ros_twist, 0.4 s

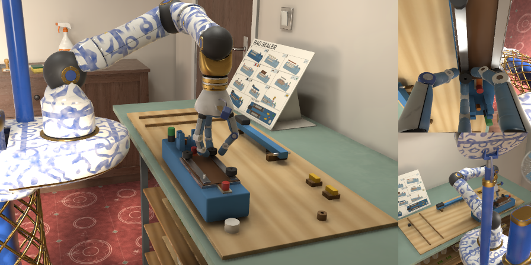R 373 -295 100, 0 0 -100, -82 57 0, 28, tips 0 -21 146, 19 11 147, -19 11 146. Base. Camera 12 -1195 470, 32 89 -32, 94 -33 2

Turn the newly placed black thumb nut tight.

twist: {linear: {x: -0.001, y: 0.001, z: 0.001}, angular: {x: 0.00, y: 0.00, z: 1.31}}
gripper: {position: 0.030}
thumb: {thumb_x: 0.000, thumb_y: -0.004, thumb_z: 0.000}
index: {index_x: 0.002, index_y: 0.001, index_z: 0.000}
middle: {middle_x: -0.003, middle_y: 0.000, middle_z: 0.000}
cmd_vel: {linear: {x: 0.000, y: 0.000}, angular: {z: 0.000}}
